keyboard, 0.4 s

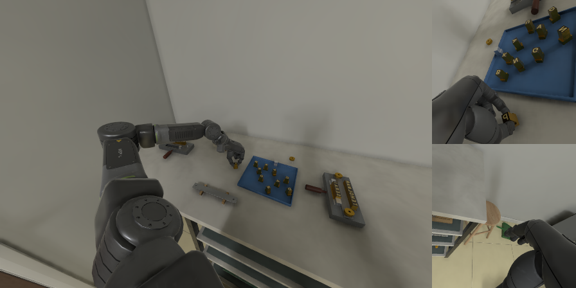R 457 261 -246, 0 100 0, 82 0 57, 96, tips 15 -12 123, 21 106 124, 4 106 125, -13 107 122, -28 104 102. L 62 473 509, 0 100 0, -98 0 -20, 2, tips 15 -34 124, 16 -58 125, 6 -43 72, -10 -40 64, -21 -39 58. Base. Head 56 32. Camera 502, -4 57 82, 100 7 0

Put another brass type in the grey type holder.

L> r12 x2 thumb 0 -2 -1 index 0 1 0 middle 0 0 -3 ring 0 0 -3 little 1 0 -3
